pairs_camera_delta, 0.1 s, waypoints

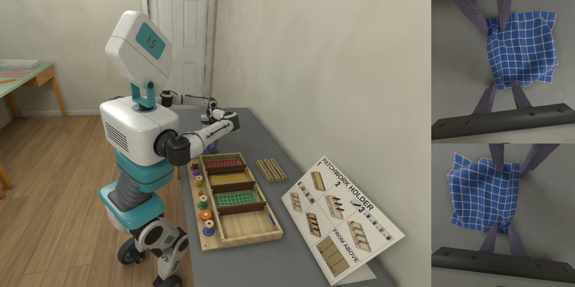R -23 35 1436, -7 84 54, 99 0 14, 30. L -42 -45 1561, -7 84 54, -99 0 -14, 42. Base. Camera 803, 7 -84 -53

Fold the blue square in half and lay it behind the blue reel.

R: position x=+0 y=-2 z=-1 rotation rx=-0.2 ry=+0.0 rz=-0.1 grip=+12 | L: position x=+0 y=-1 z=-1 rotation rx=-0.2 ry=+0.2 rz=-0.3 | base forward=+0 left=+0 turn_left=+0.0
